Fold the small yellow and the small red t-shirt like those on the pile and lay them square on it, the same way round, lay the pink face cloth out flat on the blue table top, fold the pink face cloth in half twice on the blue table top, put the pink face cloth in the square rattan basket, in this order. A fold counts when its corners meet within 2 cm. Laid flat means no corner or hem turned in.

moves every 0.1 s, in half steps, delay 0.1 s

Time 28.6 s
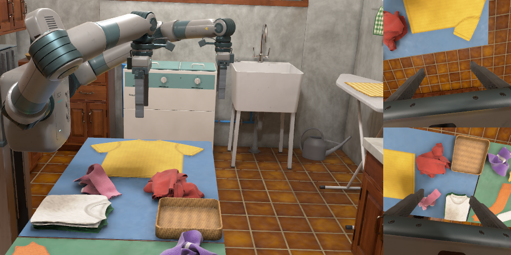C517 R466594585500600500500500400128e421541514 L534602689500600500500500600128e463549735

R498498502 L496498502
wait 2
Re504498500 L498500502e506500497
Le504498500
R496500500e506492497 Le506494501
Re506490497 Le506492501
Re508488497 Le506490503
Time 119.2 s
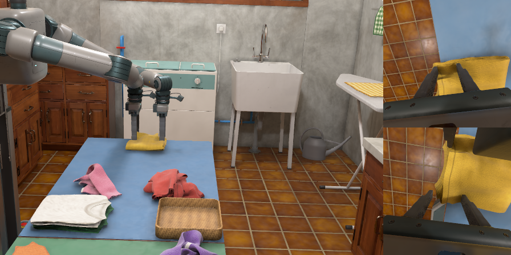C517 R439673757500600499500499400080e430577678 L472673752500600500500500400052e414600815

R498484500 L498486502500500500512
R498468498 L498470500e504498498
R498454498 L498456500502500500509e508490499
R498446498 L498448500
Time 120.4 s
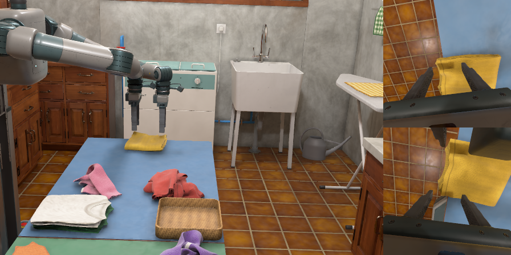C517 R439662757500600500501500400080e432570676 L472662753500600499500499400080e415597817

B500501500
B500507500
B500518500
L498498502 B500531500
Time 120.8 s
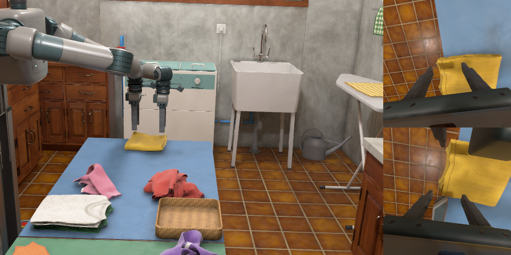C517 R439662759500600500501500400080e432570677 L472662754500600500500500400080e415597819

L499498506500500500500 B500543500
B500553500
B500558500
B500560500
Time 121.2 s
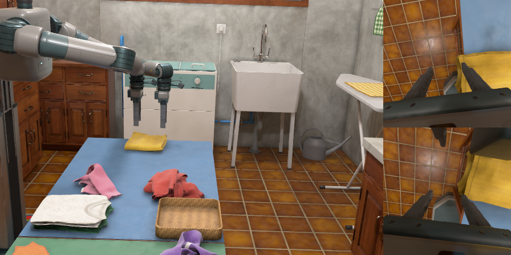C517 R439662779500600500501500400080e432570695 L472662774500600500500500400080e415596836

L498498498 B500560499
B500557499
B500550500
B500540501
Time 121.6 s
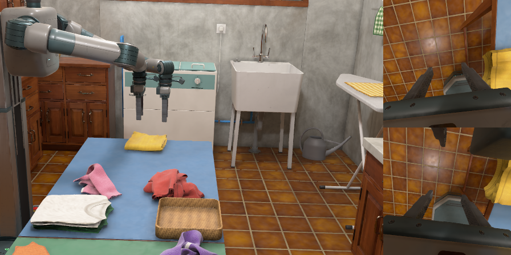C517 R439662804500600500500500400080e432570720 L472662800500600500500500400080e416596861

B500529500
B500517500
hold
hold
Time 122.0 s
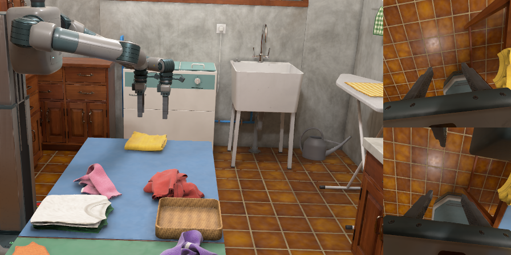C517 R439662816500600499500499400080e432570733 L472662811500600500500500400080e416596874

hold
hold
hold
hold
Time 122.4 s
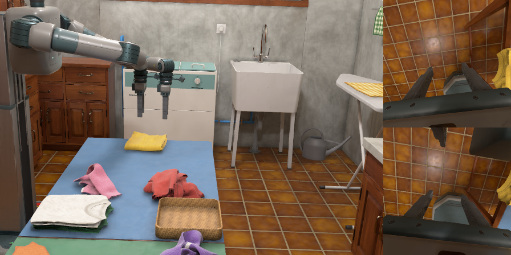C517 R439662815500600500500500400080e432570734 L472662810500600500500500400080e416596875

hold
hold
R497500492496500500503 L497500492496500500503
R499504486492500499508 L499504488492500499508
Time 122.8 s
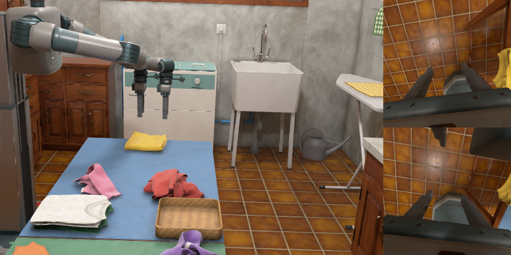C517 R439662815500600500500500400080e432570734 L472662810500600500500500400081e416596875

R497510474482500500500 L500510478482500500500
R500516460474500499507 L499516466474500501507
R499522446464500500500 L499522452464500500500
R500526436458500500508 L502524443458500498508
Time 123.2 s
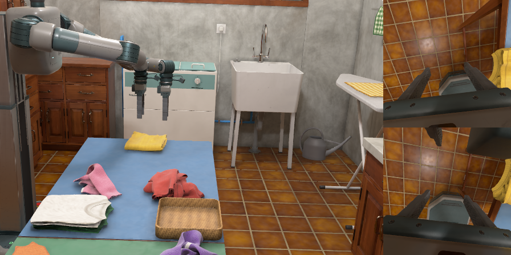C517 R439664811500599490501490401095e431570737 L472664807500599490500490401095e414598876

R499526430452500501500 L502528440454500499500
R499526428450500499507 L502526438452500499507
R499526428450500499500 L502526438450500499500
R499524428450500499508 L502524438450500499507
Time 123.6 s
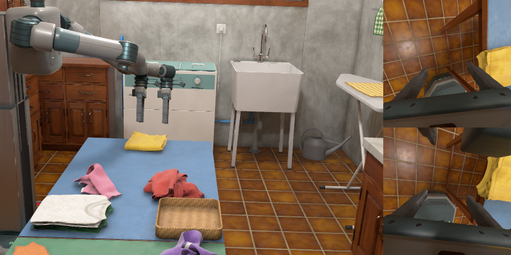C517 R439669800500594465501465406110e429571745 L472669798500594466500466406110e409605877

R499524428450500499500 L502524440450500499500
R499520432454500499500 L502522441452498499500e471542491
R499514450466500499500 L502514458466498499500e486520497
L501506474480498498500e500496504
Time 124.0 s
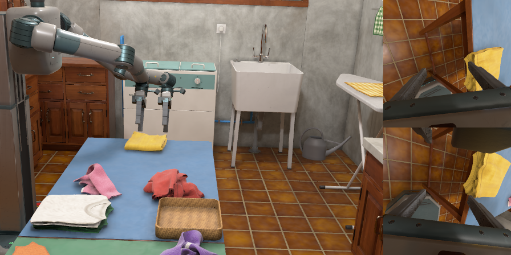C517 R439673790500581442500442419118e424576754 L473673788499582442500442418117e404613876

Le511480511
R497502486492500499507 L499502488492500499508
R497508470480500500500 L500508476480500500500e499506492
R499514448470500499503 L499514454470500499509
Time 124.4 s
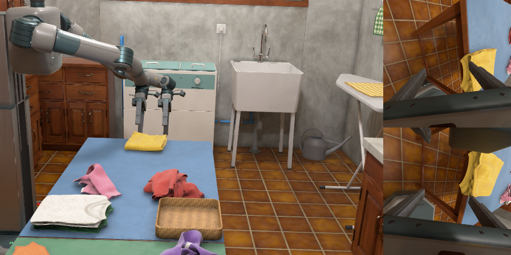C517 R439674787500577436500436423125e422578757 L473673786500577436500436423125e404611878

R498518424468500499500 L499518430468500499500
R499516410474500499500 L499518414474500499500
R498514404 L501514407
R499512414 L500512416
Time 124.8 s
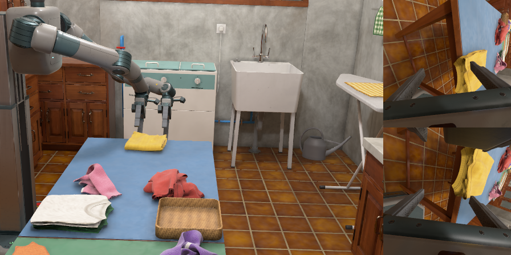C517 R439676776500566425500425434128e419583759 L473676776500566425500425434128e403616873

R497508434 L497508434
R498504456 L498504458
R498500476 L498500476
hold
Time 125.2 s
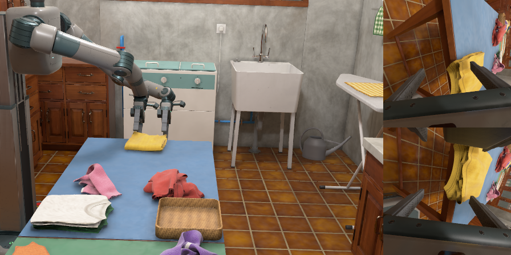C517 R439678766500565424500424435128e423583751 L473678765500565424500424435128e404619865

hold
hold
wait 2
R497498492 L497498492
R499498486 L499498486
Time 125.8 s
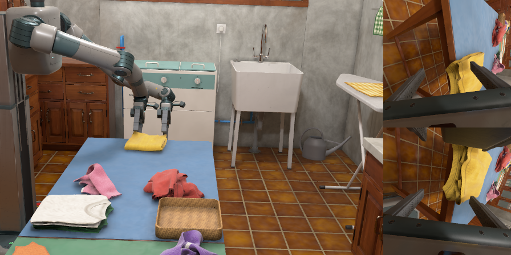C517 R439678765500565424500424435128e424583750 L473678765500565424500424435128e404619864

R499500472 L499500472
R498502456 L498500458
R498504442 L498502442
R497504434 L497504434
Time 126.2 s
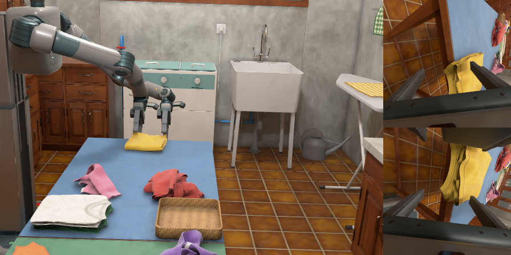C517 R439678761500564424500424436128e425583747 L473678761500564424499424436128e405619862

R497502430 L499502428
R497498432 L499498430
R499480446 L498480444
R498462464 L498462462
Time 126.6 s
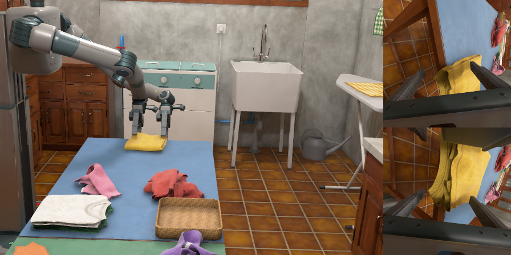C517 R439679751500565424500424435128e428581738 L473679751500564424500424436128e407619854

R498444480 L498442480
R497434490 L497434492
R498436496 L498436498
R498444498 L498444498
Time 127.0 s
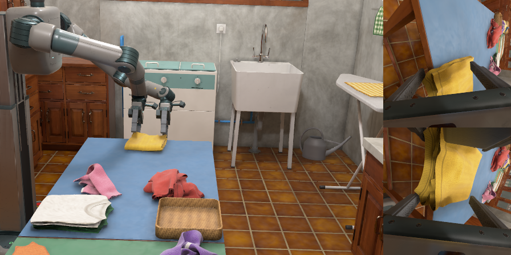C517 R439672747501565424500424435128e431575732 L473672746500565424500424435128e409617853

R498458498 L496458498
R498470498 L496470498
R498482498
L498488498
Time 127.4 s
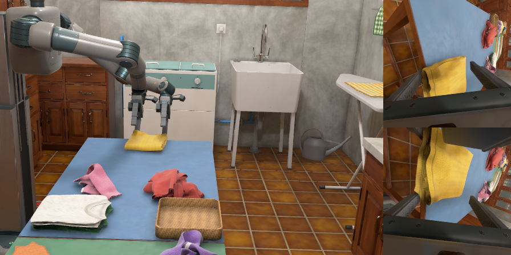C517 R439665746500565424500424435128e432569731 L473665746500565424500424435128e411614856

hold
hold
hold
R499504506 L499504506
R497512514500500500476 L497512514500500500476
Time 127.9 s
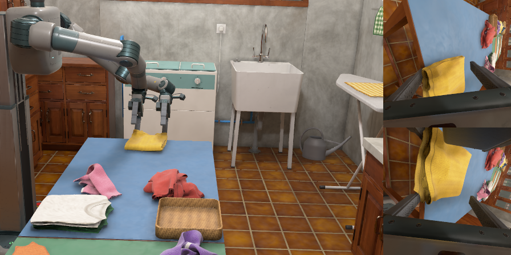C517 R439664746500565424500424435128e432569730 L473664746500565424500424435128e411614856

R498520520 L498520520
R498524522500500500470 L498524522500500500464
R498526522 L498526522
R498526520500500500478 L498526522500500500478
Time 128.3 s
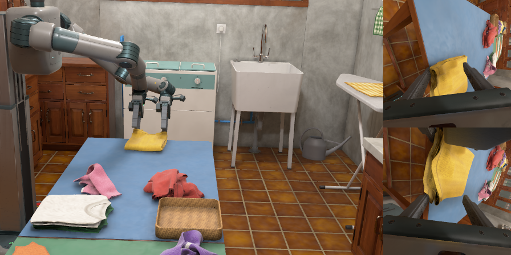C517 R439666749500564424500424436089e431571733 L473666748500565424500424435089e410615857

R498524520 L498526522
R496524519500500500481 L498524520500500500480
R498522518 L498520518
R498520516500500500483 L498518516500500500484
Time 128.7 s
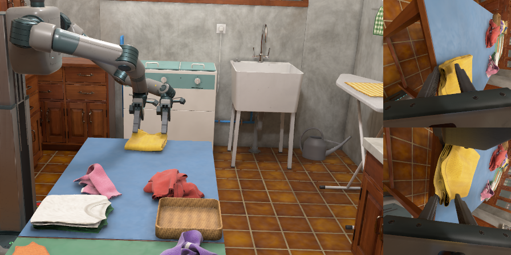C517 R439671753500564423500423436039e430575737 L473671752500564424500424436038e408616858

R497516514 L497516514
R497514510 L497514512
R499508508
L498504504
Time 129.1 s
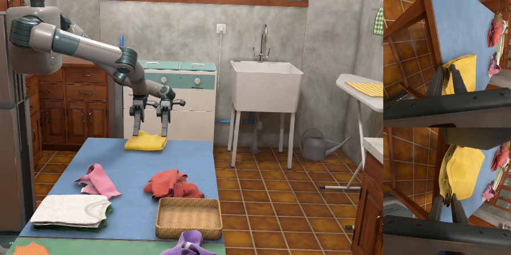C517 R439674755499564423500423436022e428578741 L473674755500564423500423436022e407617859

hold
R498500498502498500490 L498500500500500500490
R498500498502498500490 L498498498500500500490
R498500498500500498493 L498498498500500500492
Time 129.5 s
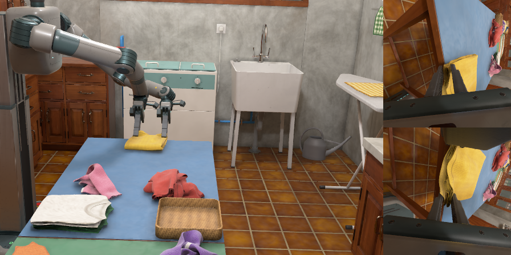C517 R439674756500564423500423436014e428579741 L473675756500564423500423436017e407618859

R498500498500500498494 L498500500502500500494
L498500500502500500495
hold
R498502500502500502500
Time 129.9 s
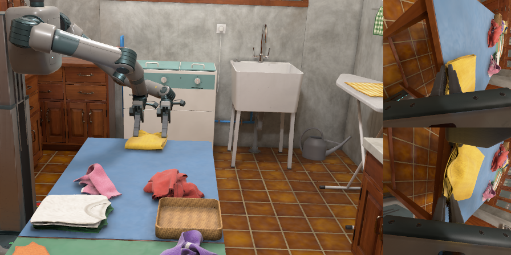C517 R439674756501564423500423436008e428579742 L473674756500564423500423436008e407617859

hold
hold
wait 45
R498504500
R498506498502500500512
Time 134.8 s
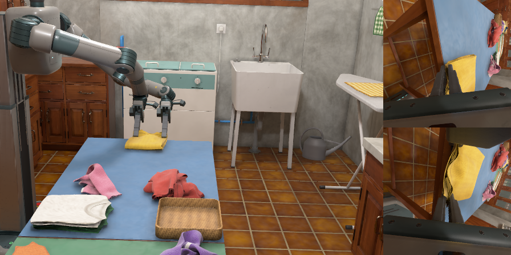C517 R439674756500564423500423436008e428579742 L473674756500564423500423436008e407617859

R497504494
R499500488502500500520
R498500484
R498506482502500500520
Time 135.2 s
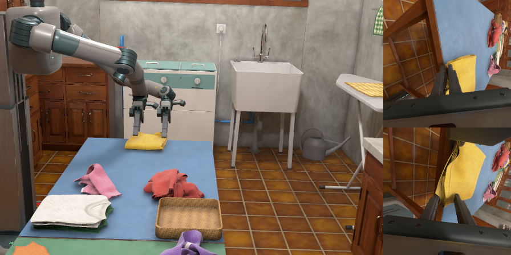C517 R439675755500564423500423436040e428579741 L473674756500564423500423436008e407617859

R499514488500500500500
R499520494
R497516506502500500500
R494508517506500499500
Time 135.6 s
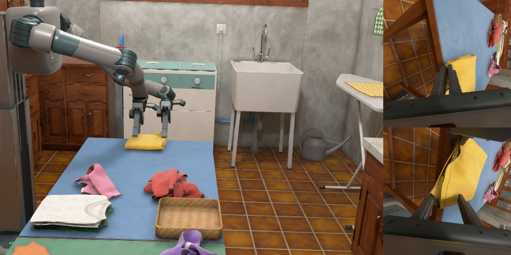C517 R439677753500564423500423436060e428580740 L473674756500564423500423436008e407617859

R490500537512500499500
R487496556516500500500
R483492570522500498500
R480490576526498497500
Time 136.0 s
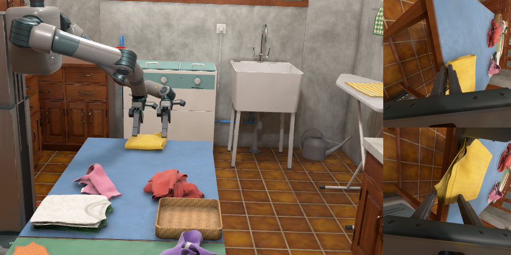C517 R438677759500569427500427431060e428580741 L473674756500564423500423436008e407617859

R477486569529494493500
R474484559529492489500
R473480549531490485500
R472480543529490485500
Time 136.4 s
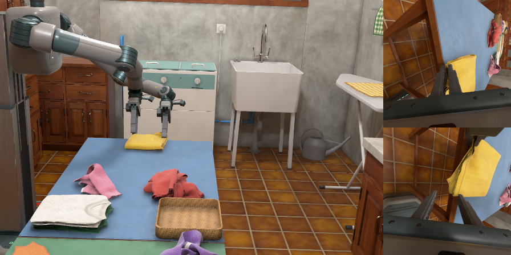C517 R435675770506579439500438421060e429576741 L473674756500564423500423436008e407617859

R476480537527490485500
R481482530521492488500
R484488522515494490500
R489490515511502491500
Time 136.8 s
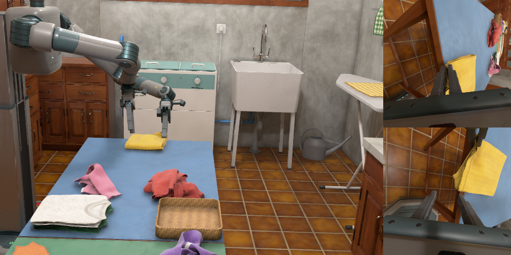C517 R431673776515586450500450413060e431571738 L473674756500564423500423436008e407617859

R493494509514534477500
R496496504518572458500
R496498500523602445500
R498500498524618437500
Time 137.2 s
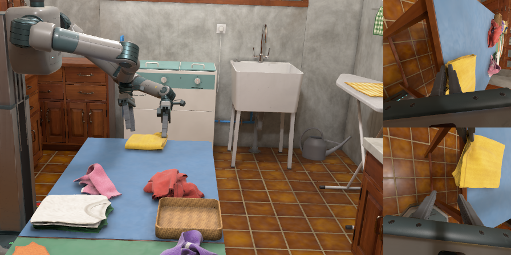C517 R430672778518587454474459413060e431571737 L473674756500564423500423436008e407617859

R500500498526624435500
R500500498525626433500
R498498498525626433500
R498498498525624433500
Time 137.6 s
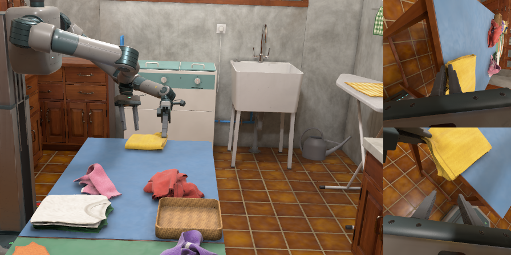C517 R430672778517587454416489447060e430575734 L473674756500564423500423436008e407617859

R498498498525624433500
R500498498525626433500
R498500498525626433500
R500500498525626433500
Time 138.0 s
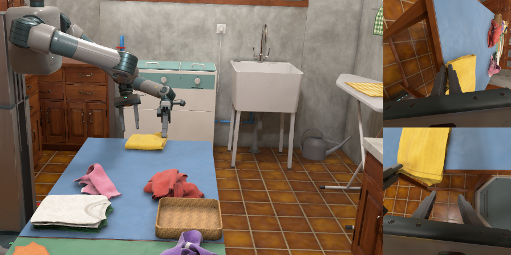C517 R430672778517587454404526513060e429581731 L473674756500564423500423436008e407617859

R498500498525626433500
R500498498525626433500
R498498498523626433500
R498498498522618436500
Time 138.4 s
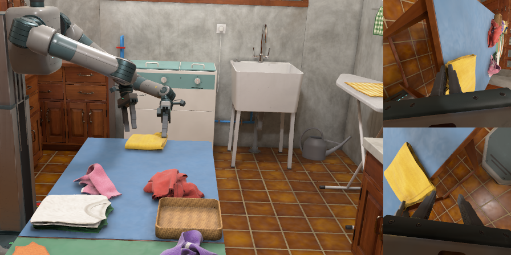C517 R430672778517587454449547572060e427588728 L473674756500564423500423436008e407617859

R498500498517588452500
hold
hold
hold
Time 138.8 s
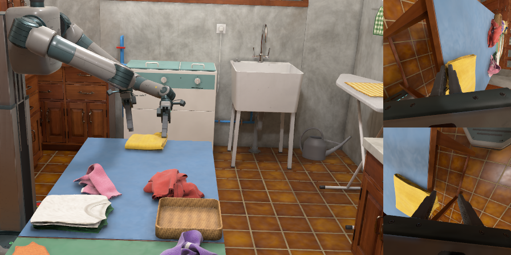C517 R430672778517587454498547588060e425594727 L473674756500564423500423436008e407617859

hold
hold
R502500496498500500504
R503502490494500501515e505488510
R506506479488500499500e508478517
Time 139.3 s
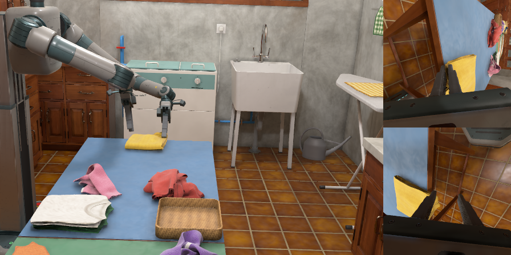C517 R430672778517587454500547588060e425594727 L473674756500564423500423436008e407617859

R511510471482500500515e511468525
R514514460478500500500e509466533
R518518456474500501514e506468540
R517520452472500501500e502472544
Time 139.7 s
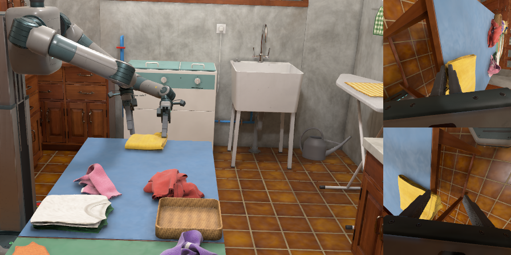C517 R432674774517583447500554584090e426590730 L473674756500564423500423436008e407618859

R519520450470500499515e500472544
R519518448470500499500e494490543
R521518448472500499509
R520516444474500501500
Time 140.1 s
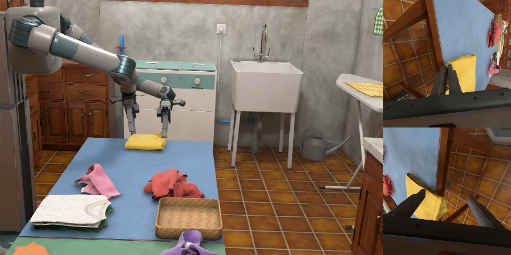C517 R435677766517573434500567574119e427586737 L473674756500564423500423436008e407618859

R518514438478500500500
R515508428
R512500422
R511486431
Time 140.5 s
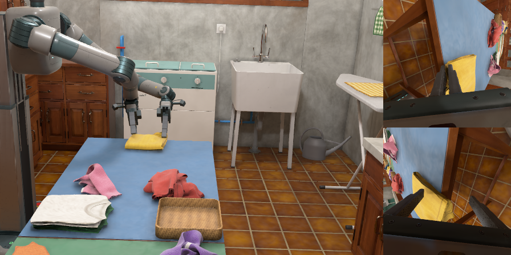C517 R438680757517564425500576565128e426588738 L473674756500564423500423436008e407617859

R508468443
R505446465
R500430482e522440482
R499428492e522428500
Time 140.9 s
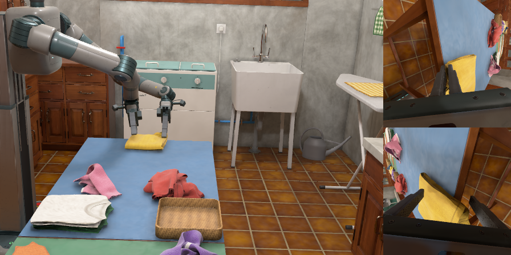C517 R440676748518564425500576565128e429584729 L473674756500564423500423436008e407617859

R498436496e518432502
R498452498
R498466498
hold
